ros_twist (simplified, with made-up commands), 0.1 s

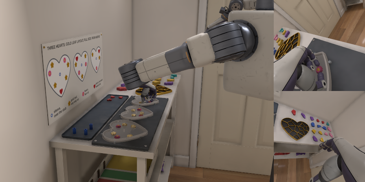R 472 -409 295, 0 0 -100, 100 0 0, 96, tips 15 -12 123, 21 106 124, 4 106 125, -13 107 122, -28 104 102. L 600 -39 -1, 0 0 -100, -4 100 0, 9, tips 17 -29 106, 18 -63 108, 6 -43 71, -10 -41 63, -22 -39 57. Base. Camera -324 968 456, 68 -68 -27, -70 -71 0

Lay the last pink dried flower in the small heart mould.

right_twist: {linear: {x: 0.000, y: 0.000, z: 0.000}, angular: {x: 0.00, y: 0.00, z: 0.00}}
right_gripper: {position: 0.096}
right_thumb: {thumb_x: 0.000, thumb_y: 0.000, thumb_z: 0.000}
right_index: {index_x: 0.000, index_y: 0.000, index_z: 0.000}
right_middle: {middle_x: 0.000, middle_y: 0.000, middle_z: 0.000}
right_ring: {ring_x: 0.000, ring_y: 0.000, ring_z: 0.000}
right_little: {little_x: 0.000, little_y: 0.000, little_z: 0.000}
left_twist: {linear: {x: 0.000, y: 0.000, z: 0.000}, angular: {x: 0.00, y: 0.00, z: 0.00}}
left_gripper: {position: 0.012}
left_thumb: {thumb_x: 0.000, thumb_y: 0.000, thumb_z: 0.000}
left_index: {index_x: 0.000, index_y: 0.000, index_z: 0.000}
left_middle: {middle_x: 0.000, middle_y: 0.000, middle_z: 0.000}
left_ring: {ring_x: 0.000, ring_y: 0.000, ring_z: 0.000}
left_little: {little_x: 0.000, little_y: 0.000, little_z: 0.000}
cmd_vel: {linear: {x: 0.000, y: 0.000}, angular: {z: 0.00}}
